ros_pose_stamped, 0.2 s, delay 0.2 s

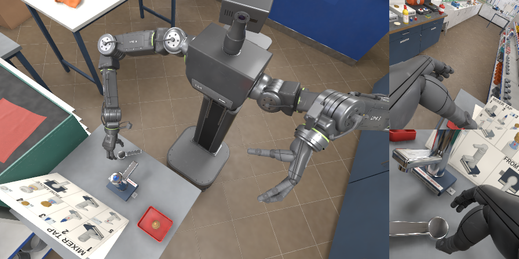R 474 -262 56, -5 21 -98, 98 19 -1, 58, tips 13 4 104, 20 75 105, 5 75 105, -8 34 55, -18 33 50. L 449 255 628, 50 -68 -54, -71 -68 21, 81, tips 13 10 103, 18 -89 104, 3 -89 105, -11 -90 102, -24 -88 86. Base. Camera 654 175 1049, -45 -18 -88, -55 83 11
right_pose: {position: {x: 0.4743, y: -0.2615, z: 0.0561}, orientation: {x: -0.632, y: -0.768, z: -0.066, w: 0.084}}
right_gripper: {position: 0.0582}
right_thumb: {thumb_x: 0.0125, thumb_y: 0.0039, thumb_z: 0.1043}
right_index: {index_x: 0.0199, index_y: 0.0746, index_z: 0.1054}
right_middle: {middle_x: 0.0052, middle_y: 0.0749, middle_z: 0.1053}
right_ring: {ring_x: -0.0084, ring_y: 0.0341, ring_z: 0.0554}
right_little: {little_x: -0.0181, little_y: 0.0330, little_z: 0.0502}
left_pose: {position: {x: 0.4488, y: 0.2552, z: 0.6285}, orientation: {x: 0.825, y: -0.299, z: 0.398, w: 0.269}}
left_gripper: {position: 0.0806}
left_thumb: {thumb_x: 0.0126, thumb_y: 0.0103, thumb_z: 0.1033}
left_index: {index_x: 0.0178, index_y: -0.0890, index_z: 0.1043}
left_middle: {middle_x: 0.0033, middle_y: -0.0895, middle_z: 0.1053}
left_ring: {ring_x: -0.0106, ring_y: -0.0901, ring_z: 0.1021}
left_little: {little_x: -0.0236, little_y: -0.0879, little_z: 0.0857}
base: {forward: 0.0000, left: 0.0000, turn_left: 0.000}

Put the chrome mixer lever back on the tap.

right_pose: {position: {x: 0.4728, y: -0.2565, z: 0.0334}, orientation: {x: -0.632, y: -0.768, z: -0.066, w: 0.084}}
right_gripper: {position: 0.0583}
right_thumb: {thumb_x: 0.0126, thumb_y: 0.0034, thumb_z: 0.1046}
right_index: {index_x: 0.0200, index_y: 0.0751, index_z: 0.1054}
right_middle: {middle_x: 0.0052, middle_y: 0.0756, middle_z: 0.1053}
right_ring: {ring_x: -0.0084, ring_y: 0.0341, ring_z: 0.0549}
right_little: {little_x: -0.0178, little_y: 0.0331, little_z: 0.0495}
left_pose: {position: {x: 0.4489, y: 0.2551, z: 0.6285}, orientation: {x: 0.825, y: -0.299, z: 0.398, w: 0.269}}
base: {forward: -0.0001, left: 0.0001, turn_left: 0.000}
